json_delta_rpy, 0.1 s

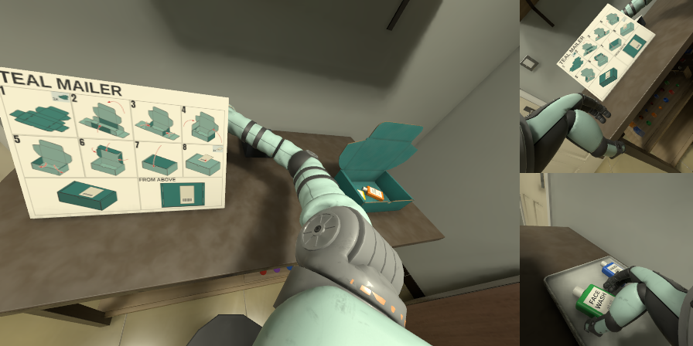R 656 -398 19, 18 44 -88, 94 -35 1, 57, tips 13 5 105, 18 74 105, 4 75 105. L 441 180 97, 11 -12 -99, -64 75 -16, 44, tips 13 -11 105, 18 -68 105, 3 -68 106. Base. Head -54 35. Camera 185 -71 448, 30 -66 -69, -78 -58 22

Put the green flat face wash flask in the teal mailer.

{"right": {"grip": 0.60, "index": {"index_x": 0.0, "index_y": -1.4, "index_z": 0.0}}, "left": {"grip": 0.55}}
